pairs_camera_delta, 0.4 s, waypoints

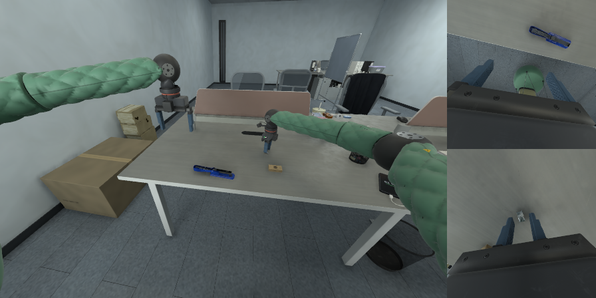R 271 1 947, 0 85 53, 63 -42 66, 32. L -188 -87 613, 0 85 53, 99 8 -13, 110. Camera 1288, 0 -85 -53

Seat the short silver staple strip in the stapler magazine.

R: position x=+0 y=+9 z=+4 rotation rx=-0.1 ry=-1.7 rz=-1.1 grip=-4 | L: position x=+0 y=+0 z=+0 rotation rx=+0.1 ry=+0.0 rz=+0.0
